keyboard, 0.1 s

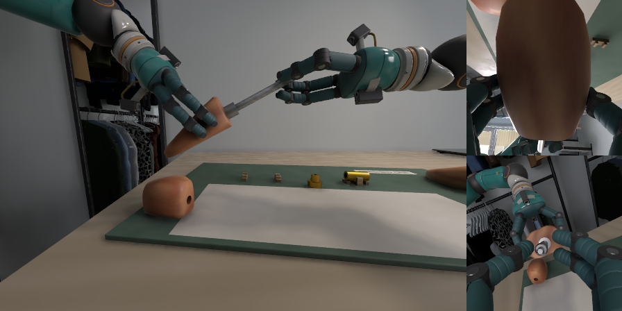R 88 -68 309, -98 7 18, 19 31 93, 20, tips 0 -20 145, 12 17 146, -12 18 147. L -44 -1 311, 72 70 -2, 3 0 100, 75, tips 0 47 145, 12 -46 146, -12 -43 146. Base. Head 0 10. Camera 143, 0 18 98, 100 0 0

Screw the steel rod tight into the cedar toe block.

R> i10 q6 L> x15
